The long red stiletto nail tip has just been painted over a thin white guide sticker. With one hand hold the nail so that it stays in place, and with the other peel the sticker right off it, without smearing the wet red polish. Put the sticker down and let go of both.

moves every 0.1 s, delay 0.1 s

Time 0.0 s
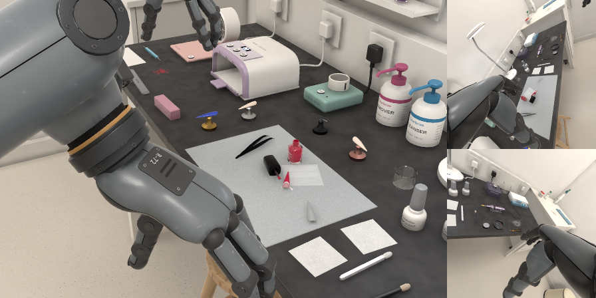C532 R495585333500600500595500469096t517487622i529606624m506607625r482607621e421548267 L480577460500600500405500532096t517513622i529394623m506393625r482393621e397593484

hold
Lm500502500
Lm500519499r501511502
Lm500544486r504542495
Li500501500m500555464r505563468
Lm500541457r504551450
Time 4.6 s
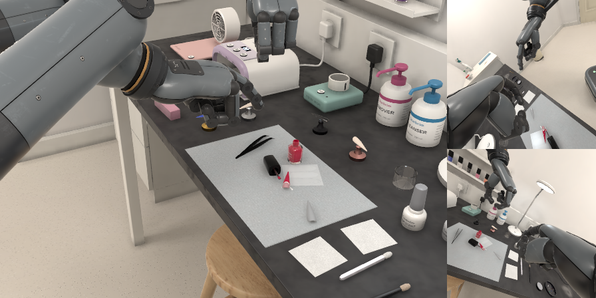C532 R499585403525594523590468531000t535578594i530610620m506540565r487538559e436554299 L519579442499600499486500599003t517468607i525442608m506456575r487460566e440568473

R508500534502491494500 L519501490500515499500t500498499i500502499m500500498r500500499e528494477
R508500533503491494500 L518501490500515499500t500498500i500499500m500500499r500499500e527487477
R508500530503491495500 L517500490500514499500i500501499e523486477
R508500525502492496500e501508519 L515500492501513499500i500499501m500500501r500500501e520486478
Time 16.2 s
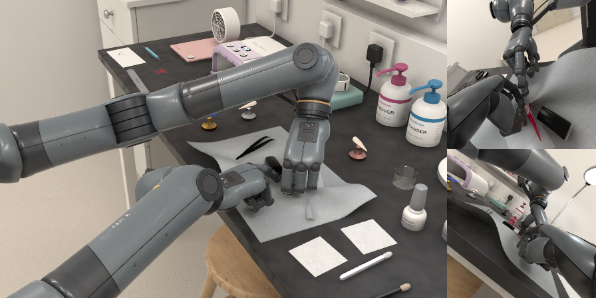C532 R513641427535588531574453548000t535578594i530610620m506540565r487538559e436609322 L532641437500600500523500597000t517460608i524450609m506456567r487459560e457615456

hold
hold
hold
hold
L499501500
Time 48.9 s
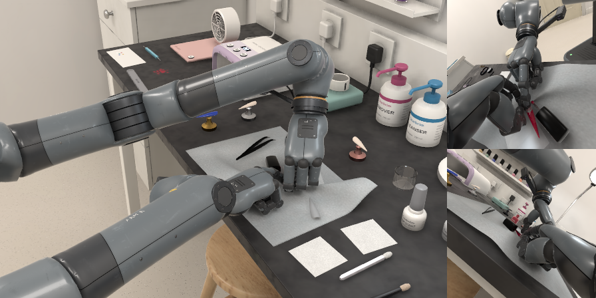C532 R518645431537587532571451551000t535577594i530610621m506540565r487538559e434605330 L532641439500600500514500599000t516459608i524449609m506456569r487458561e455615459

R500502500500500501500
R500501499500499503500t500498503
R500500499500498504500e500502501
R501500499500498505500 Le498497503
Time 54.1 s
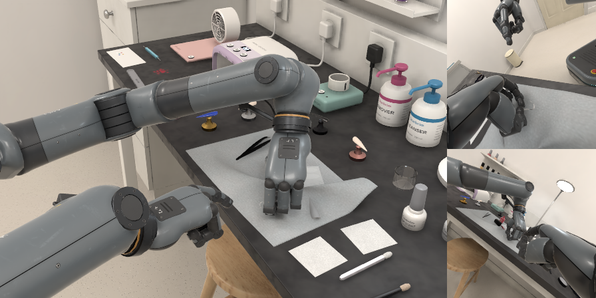C532 R491624388529590534573456553000t535577595i530610621m506540565r487538559e421574282 L523642424500600500514500599000t517462607i525446608m506456572r487459564e447618467

hold
hold
hold
L500498500
L500496500
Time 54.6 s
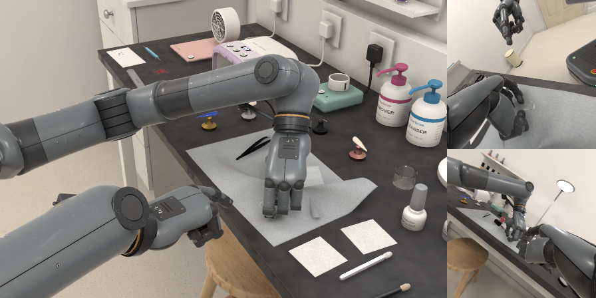C532 R491624388529590534573456553000t535577595i530610621m506540565r487538559e421574282 L523642424500600500514500599003t517468608i525440609m506456575r487460567e447618467

L500491500t500502500i500498500
L500484500t500501500i500499500
L498473500t500506500i500494500
L496463500t500502500i500499500
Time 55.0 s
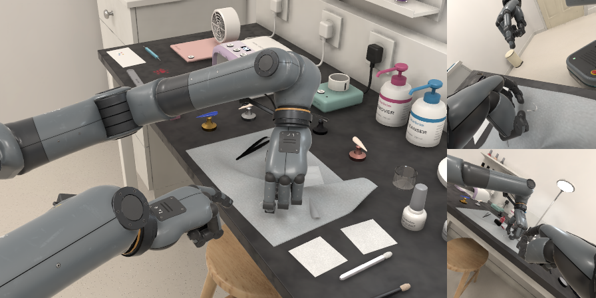C532 R492624388529590534573456553000t535577595i530610621m506540565r487538559e421574282 L523638424500600500514500599005t517469608i525438609m506456575r487460567e448616467

L495456501t500505500i500495500
L494455502t500508501i501492500
L493462502e503480497
L494471502t500505500e500481499
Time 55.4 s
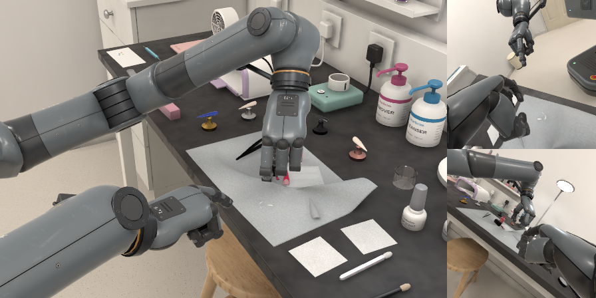C532 R491624388529590534573456553000t535577595i530610621m506540565r487538559e421574282 L521620424501600500514500599014t517475608i526433609m506456575r487460567e450610464

L497483501e500488499
Le499495500
L500500500
hold
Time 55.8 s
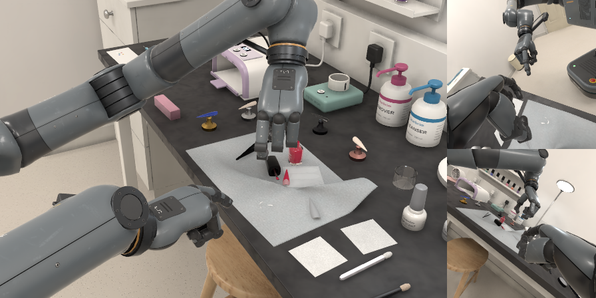C532 R491624388529589534573456553000t535577595i530610621m506540565r487538559e421574282 L519611425501600500514500599021t517479608i526428609m506456575r487460567e450605464

hold
hold
hold
hold
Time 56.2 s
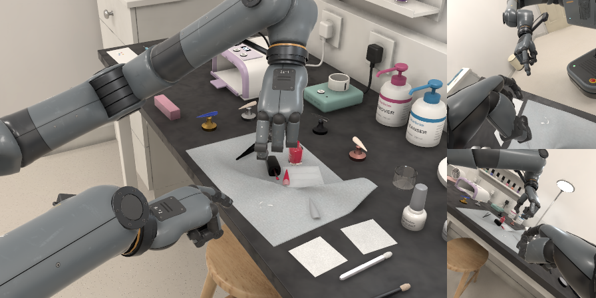C532 R491624388529590534573456553000t535577595i530610621m506540565r487538559e421574282 L519611425500600500514500599021t517479608i526428609m506456575r487460567e450605464

hold
hold
hold
hold
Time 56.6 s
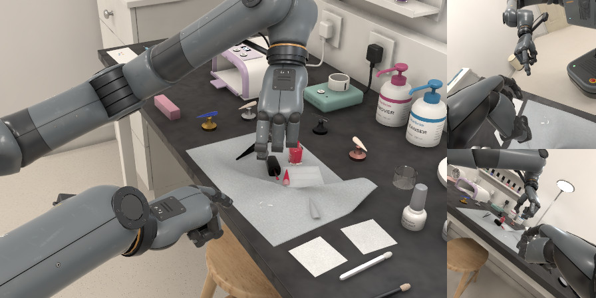C532 R491624388529590534573456553000t535577595i530610621m506540565r487538559e421574282 L519612425500600500514500599021t517479608i526428609m506456575r487460567e450605464

done
